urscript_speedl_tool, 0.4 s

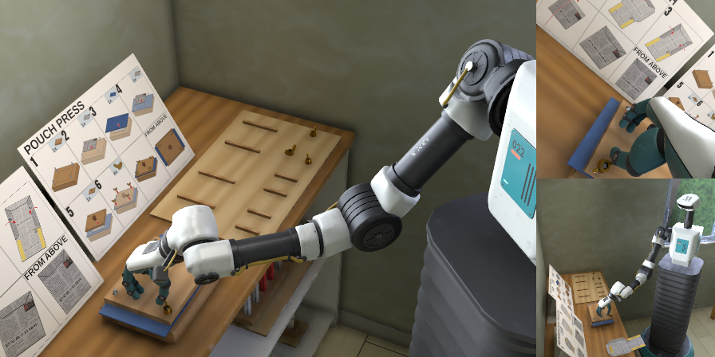R -244 1135 1032, 0 100 -1, -93 0 37, 33, tips 19 25 124, 24 73 125, 6 74 125, -10 40 66, -22 39 60. Base. Camera 2001, -1 63 77, 100 1 0

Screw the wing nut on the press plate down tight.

speedl(in_tool([-0.002, -0.052, 0.000, 0.00, 0.00, 0.00]), a=5)
rq_move(159)
set_thumb([-0.011, -0.009, 0.003])
set_index([0.000, 0.000, 0.000])
set_middle([0.000, 0.000, 0.000])
set_ring([0.000, 0.000, 0.000])
set_little([0.000, 0.000, 0.000])
set_base([0.000, 0.000, 0.000])
